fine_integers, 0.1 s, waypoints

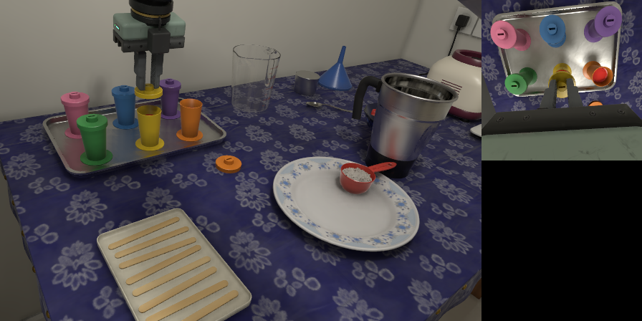R 768 1 138, 16 0 -99, 0 -100 0, 17. Base. Camera 162 261 400, 64 -54 -54, -58 -80 12
76761,64,13799,31308,20,2442,1726,0,0,0

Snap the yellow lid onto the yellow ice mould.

76761,64,12299,31334,38,2354,0,-6,27,0
